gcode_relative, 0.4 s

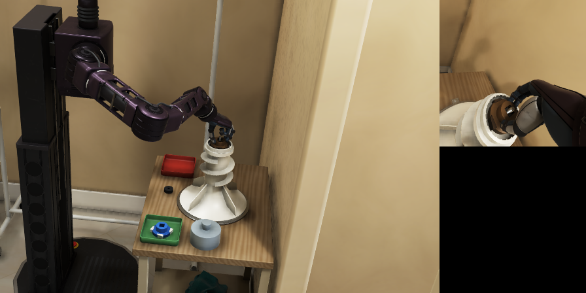R 502 -65 264, 6 3 -100, 89 45 7, 31, tips 12 18 104, 20 62 105, 6 61 105, -8 33 50, -18 33 45. Base. Camera 472 -1764 1208, 2 87 -50, 99 4 10

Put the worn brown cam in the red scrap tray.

G91 G1 X-0.5 Y0.5 Z27.4 A0.0 B0.0 C0.0 S16.5
M100 (ring) 0.1 0.9 -1.6
M100 (little) -0.3 1.0 -0.6
